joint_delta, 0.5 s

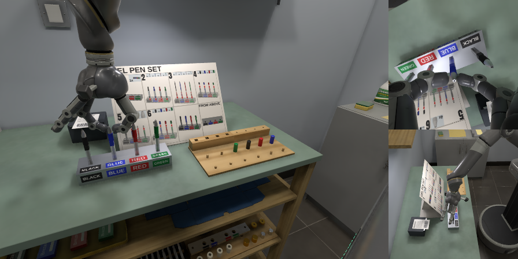R joints 0 48 9 88 -20 49 -51, 682 79 133, 4 4 -100, 65 76 6, 13, tips 0 -20 157, 30 124 158, 0 17 160, -30 125 157. Torso joints 867. Camera 169 194 389, 69 -56 -46, -62 -79 3

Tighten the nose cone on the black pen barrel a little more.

R500500500500500500500487t500505499i500499501m500490497r500498501
